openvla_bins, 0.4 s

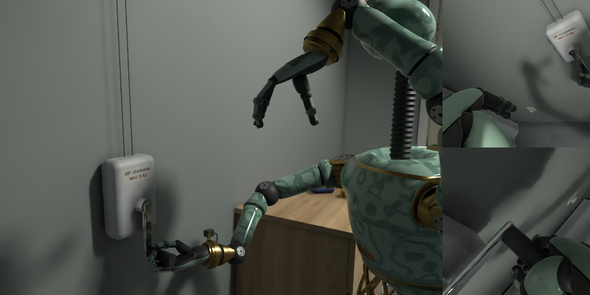R -136 209 740, -59 -71 -38, -64 70 -32, 2, tips 17 54 93, 19 67 88, 4 71 94. L 110 -46 554, 0 99 15, 98 -3 19, 81, tips 13 10 103, 18 -89 104, 3 -89 105. Camera 1367, 0 -99 -15

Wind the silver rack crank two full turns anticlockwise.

141 124 147 108 130 140 7 128 128 128 128 128 128 128 128 128 127 129 124 128 128 128 255 128 128 128 128 128 128 128 128 128
